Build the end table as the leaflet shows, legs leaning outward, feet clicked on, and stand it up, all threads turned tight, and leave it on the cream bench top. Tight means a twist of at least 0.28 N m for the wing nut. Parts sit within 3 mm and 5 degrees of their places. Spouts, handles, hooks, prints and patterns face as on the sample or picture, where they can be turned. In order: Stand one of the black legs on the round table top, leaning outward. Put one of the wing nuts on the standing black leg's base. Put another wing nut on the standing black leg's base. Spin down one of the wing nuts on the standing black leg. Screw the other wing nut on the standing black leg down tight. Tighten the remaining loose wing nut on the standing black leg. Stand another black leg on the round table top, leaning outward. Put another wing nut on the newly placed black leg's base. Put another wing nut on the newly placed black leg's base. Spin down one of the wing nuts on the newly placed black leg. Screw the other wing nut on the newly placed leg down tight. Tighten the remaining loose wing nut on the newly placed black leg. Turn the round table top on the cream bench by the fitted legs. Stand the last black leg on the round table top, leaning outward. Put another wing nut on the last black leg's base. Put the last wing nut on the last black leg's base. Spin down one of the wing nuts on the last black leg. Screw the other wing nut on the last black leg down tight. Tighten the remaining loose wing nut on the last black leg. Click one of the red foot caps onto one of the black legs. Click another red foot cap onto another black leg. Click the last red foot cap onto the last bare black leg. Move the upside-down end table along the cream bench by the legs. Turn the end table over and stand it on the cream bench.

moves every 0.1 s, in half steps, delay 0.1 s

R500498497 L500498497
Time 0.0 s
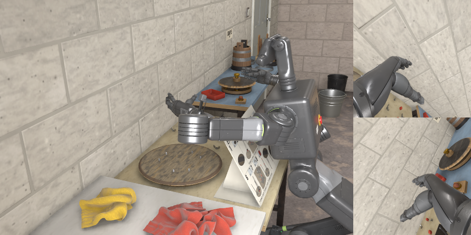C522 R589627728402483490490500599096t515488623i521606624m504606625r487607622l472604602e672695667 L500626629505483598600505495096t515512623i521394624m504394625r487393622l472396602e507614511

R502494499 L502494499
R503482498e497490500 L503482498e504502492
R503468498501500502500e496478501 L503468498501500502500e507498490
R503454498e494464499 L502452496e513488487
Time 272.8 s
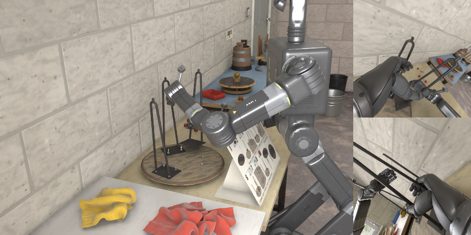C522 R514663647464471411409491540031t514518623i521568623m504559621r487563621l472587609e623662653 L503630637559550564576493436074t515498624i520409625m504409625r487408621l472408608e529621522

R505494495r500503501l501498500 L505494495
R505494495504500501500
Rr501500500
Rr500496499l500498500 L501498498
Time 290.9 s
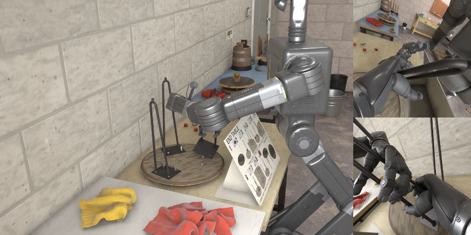C522 R527668618466547419406482529033t516514623i522565623m504559621r488567621l474588609e643652663 L540645609582551473472493404081t515502625i521406625m504406625r488410622l473400605e524610529

L456480522i500498500m500498500r500492500l499496498
L446474529l500504502
L443472532i500498500m500498500l500504502
L443472532
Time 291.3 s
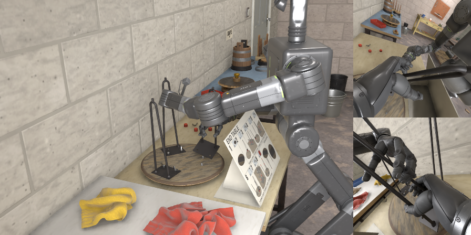C522 R528668618466547418406482529032t516514623i521565623m504558621r487567621l473588609e644652663 L530640615582550473473492404084t515503625i521403625m504404625r487403622l472402606e523607539

L450474528
L458478522
L473486514
hold
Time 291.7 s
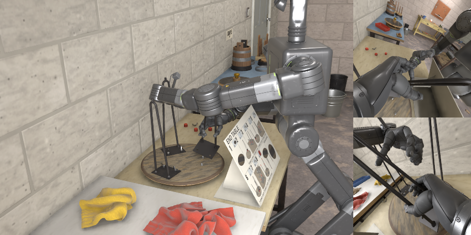C522 R528668618466547418406482529032t516514623i521565623m504558621r487567621l473588609e644652663 L523637619582550473474492404085t515503625i521403625m504403625r487403622l472402606e525603551

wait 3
Rt499536491i499485496l500499500
L499500498
L498500499
hold
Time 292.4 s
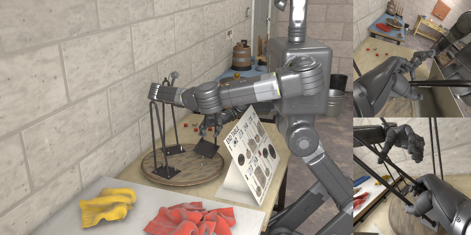C522 R527668618466547418406482529032t516515623i521565623m504558621r487567621l473588609e643652663 L523637619582550473473492404085t515503625i521403625m504403625r487403622l472402606e525603552

hold
hold
R500490500 L497504505501494502500
R501482504 L493510512501484502500
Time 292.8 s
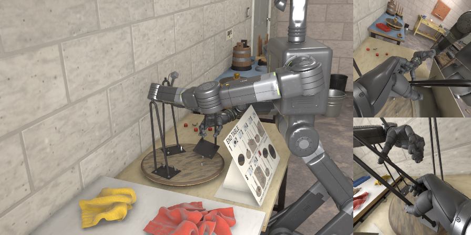C522 R528667618466547418406482529032t515515623i521565623m504558621r487567621l473588609e644652663 L522637619582550474474492404085t515503625i521403625m504403625r487403622l472402606e525603552

R501472510497504503500 L488516518499476504500e495502474
R500468516493508504500 L487518522500470506500
R499476525485514506500 L487520527498464507500
R494484533479520508500t505535492i500485497l499495501 L487522528500460506500
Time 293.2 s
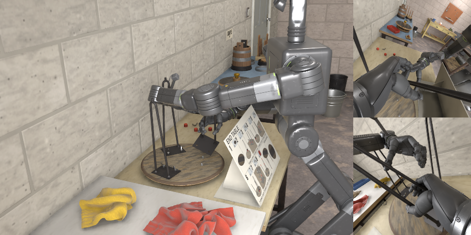C522 R527663622460541418409482536031t510516622i520565623m504558621r488565621l473590608e645651663 L520642625584553491496490401085t515503625i521403625m504403625r487403622l472402606e524604546

R494498537475522507500e512484522 L485524529500460508500
R491504536473524507500t507535492r500497500e509488518 L486524531498460509500
R491510536475524507500i500483495l499495501e509498487 L486524531498460509500
R491510536475524507500e513512432 L488524530498460509500
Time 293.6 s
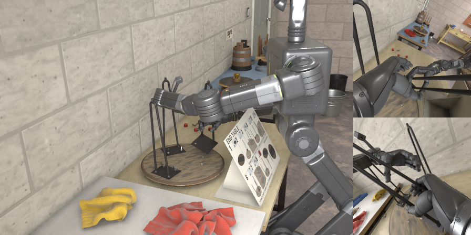C522 R525664629447526419415484550032t512515623i521565624m504558621r487566621l473588608e647649666 L517646632581557510519490402085t515503625i521403625m504403625r487403622l472402606e523606539

R491508536475524507500t507535492i500483496r501495499e512520393 L488522526500462508500
R492506531475524507500e503518389 L491518521500468506500
R493504527479522506500i500485497l498496501e495512408 L493514519501474504500
R494504522481518505500e491508430 L494510514501482504500
